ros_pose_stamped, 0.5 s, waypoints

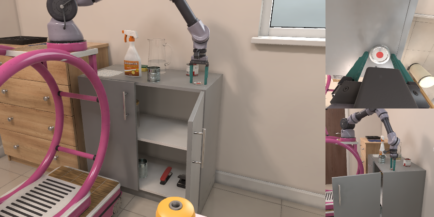R 599 -630 813, 0 0 -100, 0 -100 0, 69. Camera -766 -1034 1172, 86 39 -34, 41 -91 0
pose: {position: {x: 0.5992, y: -0.6298, z: 0.8126}, orientation: {x: -1.000, y: 0.001, z: -0.001, w: 0.001}}
gripper: {position: 0.0691}

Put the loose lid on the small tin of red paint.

pose: {position: {x: 0.5995, y: -0.6299, z: 0.8249}, orientation: {x: -1.000, y: 0.000, z: 0.001, w: 0.000}}
gripper: {position: 0.0593}
